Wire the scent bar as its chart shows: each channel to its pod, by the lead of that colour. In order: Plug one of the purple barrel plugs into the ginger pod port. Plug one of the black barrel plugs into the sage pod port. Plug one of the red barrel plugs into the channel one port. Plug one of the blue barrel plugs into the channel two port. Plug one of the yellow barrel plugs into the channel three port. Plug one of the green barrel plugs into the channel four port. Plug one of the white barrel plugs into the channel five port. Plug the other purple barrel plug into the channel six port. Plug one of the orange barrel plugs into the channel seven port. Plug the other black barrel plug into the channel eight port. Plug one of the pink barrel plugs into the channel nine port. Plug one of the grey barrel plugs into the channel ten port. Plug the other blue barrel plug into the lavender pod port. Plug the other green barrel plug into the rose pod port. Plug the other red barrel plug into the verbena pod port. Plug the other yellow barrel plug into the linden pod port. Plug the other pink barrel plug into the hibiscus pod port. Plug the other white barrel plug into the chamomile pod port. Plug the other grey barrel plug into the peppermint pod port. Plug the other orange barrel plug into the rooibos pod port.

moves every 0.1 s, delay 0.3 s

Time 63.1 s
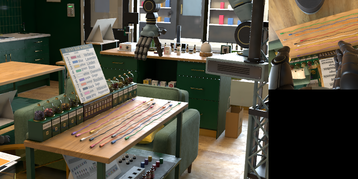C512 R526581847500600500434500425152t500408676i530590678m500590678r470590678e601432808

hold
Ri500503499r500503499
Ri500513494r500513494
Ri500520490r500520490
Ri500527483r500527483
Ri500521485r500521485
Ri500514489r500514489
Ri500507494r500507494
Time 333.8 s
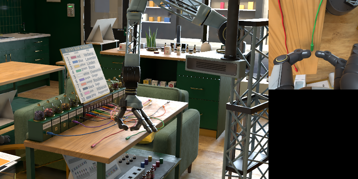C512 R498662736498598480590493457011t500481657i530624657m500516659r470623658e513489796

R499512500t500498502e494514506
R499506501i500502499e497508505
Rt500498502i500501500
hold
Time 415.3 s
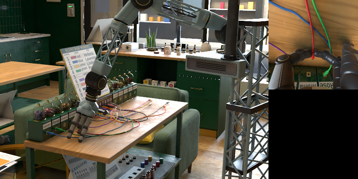C512 R438667748475597497481491402003t500485657i530605672m500512660r470599675e509501776

R500489500t500507496i500503498m500487493r500496502
R500494501i500504498r500497501
Rr500499500
hold
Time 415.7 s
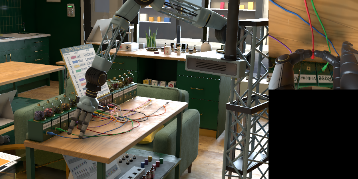C512 R438661748474597498481493402003t500485658i530604673m500512660r470595677e511496776

R500500500
hold
R496499501499502499500i500499500
R489497503495506497500
R482496507492510496500i500498501
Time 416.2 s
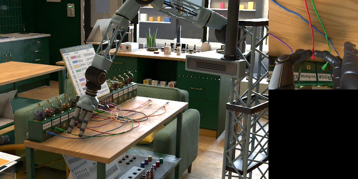C512 R438661748475597498481493402003t500485658i530606671m500512660r470594677e511495776

R480498509489513496500t500508496i500495502m500485492r500501499
R480499507490512497500t500510495i500495503m500483490
R481502506493508498500t500508495i500495503m500485491r500499500
R486502505496504499500i500495502m500486492r500499500
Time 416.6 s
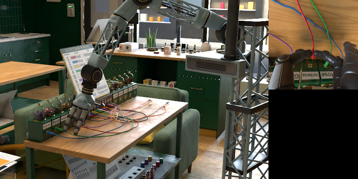C512 R433660749478597494471487405003t500485658i530604672m500512660r470594677e509498785

R493502503t500508496i500498501m500487493
Ri500499500r500501500
Ri500498501
hold
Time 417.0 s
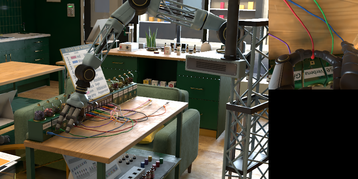C512 R427661751480597487461480410003t500485658i530597676m500512661r470593676e507505797

Ri500509495m500487492r500508497
Ri500515491r500515492
Ri500515491r500515491
Ri500515490r500515490
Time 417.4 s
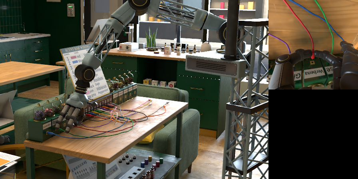C512 R426661751480597487461480410003t500485658i530598675m500512661r470597676e507505797

Ri500514490r500514490
Ri500513490r500513490
Ri500509493r500510492
hold
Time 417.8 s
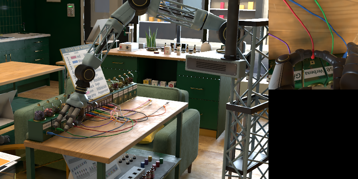C512 R426660751479597487461480410003t500485658i530618663m500512661r470616664e507505797

hold
hold
R500500501494500502500
R499500502489500504500
R499501505487500505500
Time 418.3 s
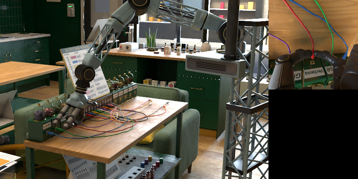C512 R426660751479597487461480410003t500485658i530625656m500512661r470626656e507505797

R500500503487500505500
R500500501491500504500
hold
hold
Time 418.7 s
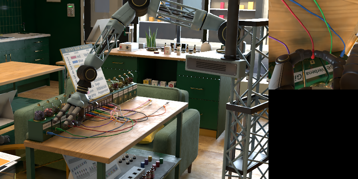C512 R426660752475593475462466414003t500485658i530625656m500512661r470626656e507508812

hold
R498500501
R495500503500501500500
R494499503
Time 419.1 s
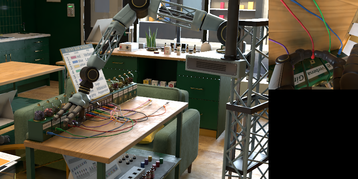C512 R426660751472591470463461416003t500485658i530625656m500512661r470626656e508509815

R495500502
R496500502
R497500502
R497499502
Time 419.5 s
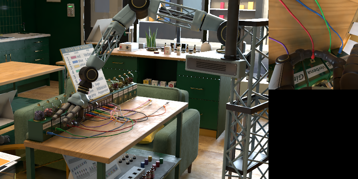C512 R424660752472591470463461416003t500485658i530625656m500512661r470626656e508510816

R497499502
R497500502
R497500502501500501500
R497499502501501502500i500502498r500503497
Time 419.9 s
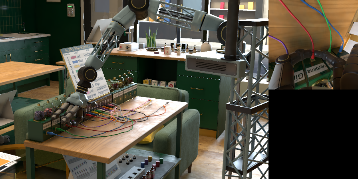C512 R423660753472591470463461416003t500485658i530625656m500512661r470626656e508511816

R497499502r500505495
R497499502500501501500
R497499502501500501500r500501499
Rr500497503
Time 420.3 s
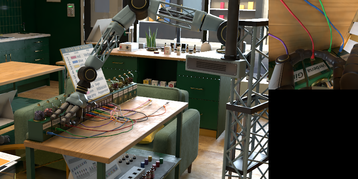C512 R422660753470591471463461416004t500485658i530625656m500512661r470628654e507510815

R497499502500500501500
hold
R498499502
hold
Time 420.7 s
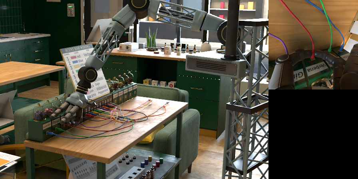C512 R422660753470591471463461415004t500485658i530626656m500512661r470629653e507510814

hold
R497500502
R496500503
R495499504500499500500
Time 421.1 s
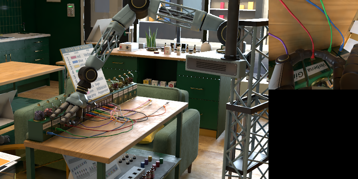C512 R422660753469591471463461416004t500485658i530626656m500512661r470628654e507510814

R494499504
R493500505
R494500504500499501500
R495500504
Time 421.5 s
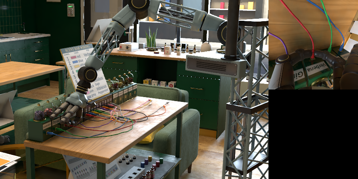C512 R421660754470591471464461415004t500485659i530626656m500512661r470628654e507511815

Rr500496503
Rr500494505
Rr500493506
Rr500492507
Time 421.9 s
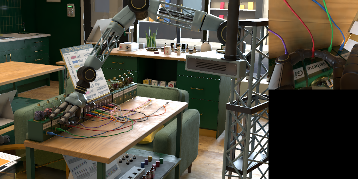C512 R420660754470591471465461415004t500485659i530626656m500512661r470628653e507511815

Rr500495505
hold
Rt500504498i500498502m500494497r500497503
Rt500508495i500495504m500488493r500493506
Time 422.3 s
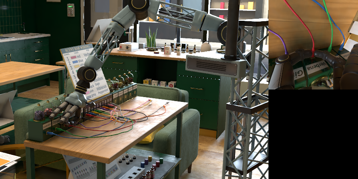C512 R420660754469591471465460415004t500485659i530626656m500512661r470627655e507511816

Rt500512493i500492507m500482489
Rt500515490i500492506m500477484r500493506
Rt500517489i500492506m500475482r500493506
Ri500492506m500473481
Ri500492505
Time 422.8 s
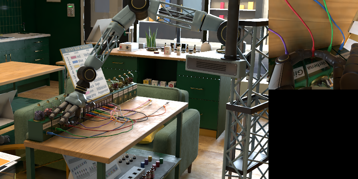C512 R420660754469590470465460415004t500485659i530620662m500512661r470626656e507511816

Ri500492505
Ri500492505r500493506
Ri500492505
Ri500493504
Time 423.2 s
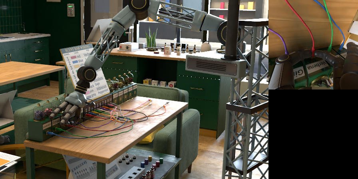C512 R420660754469590470465460415004t500485659i530609669m500512661r470626656e507511816

hold
R497501502
R495501503i500498501
R494501504
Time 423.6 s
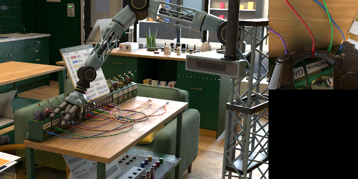C512 R420660754469590470465460415004t500485659i530600675m500512661r470626656e507511816

R493501505
R492501505
R491501505
hold
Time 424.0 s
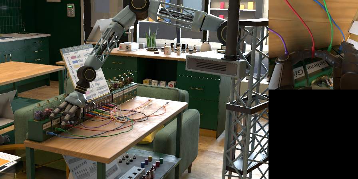C512 R420660755469590470465460415004t500485659i530598675m500512661r470626656e507512817

R493501504500499499500
R497502502
R499502501
R500502501501500500500
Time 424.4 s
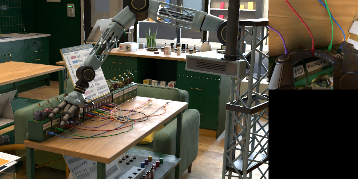C512 R418660755470590470465460415004t500485659i530598675m500511661r470625656e507513817

hold
hold
Rt500514491i500499500m500480487r500495504
R500502501t500505497m500492496r500498502
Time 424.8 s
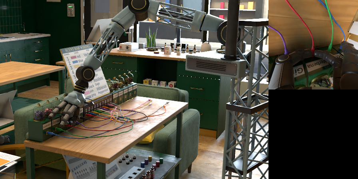C512 R418660755469590470465460415004t500485659i530598675m500511661r470625656e507513818

R500501500t500499500i500501500m500500501r500500501
Ri500501500m500501500
Rt500498500r500500499
R500499499m500502500r500496503
R503496500t500496500m500504500r500495504
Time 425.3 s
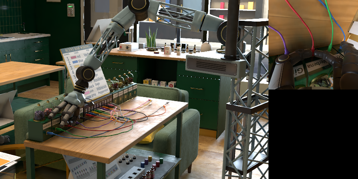C512 R418660755470591470465461415004t500484659i530598675m500512661r470626655e507513817

R506493501t500493499i500509495m500507499r500495504
R510489502i500515491r500503497
R513486503t500497499i500519487
R515485503t500500499i500516488
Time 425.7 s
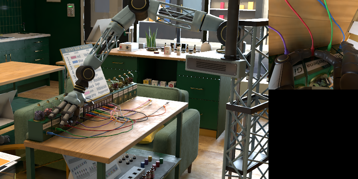C512 R418659755469590470465460415008t500482660i530598675m500514661r470622659e508512817

R515486503i500512491r500503497
R510492501i500507494r500503497
Rr500503497
Ri500502498r500503497
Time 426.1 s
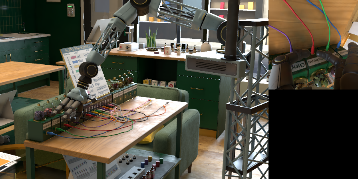C512 R424653756469591471465461415018t500478658i530619662m500519660r470621661e510503818

Rr500506495
hold
R505497503500501500500r500505496
R513492508r500503497
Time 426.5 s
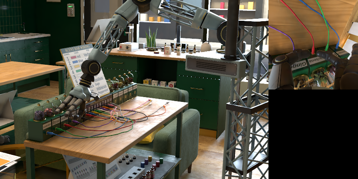C512 R425652756470591471465461415018t500478658i530624658m500519660r470618662e511501818

R523488516501503500500
R530487526502504499500
R533490534502506499500
R533493541502508499500
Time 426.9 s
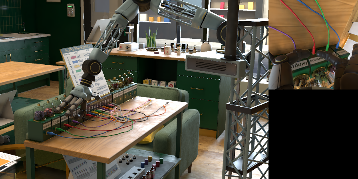C512 R429650758469591471464461415018t500478658i530624657m500519660r470624658e513496818

R533495545502509498500
R532496547503509498500
R531498549503508498500
R530500549503508498500
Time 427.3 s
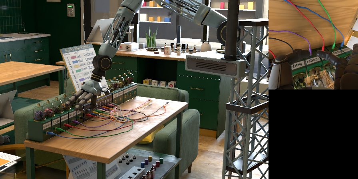C512 R440647770468591475457463418018t500478658i530624657m500519660r470625657e517486818

R529500550503509498500
R529500549503509498500
R529500548503509497500
R530501549503509497500
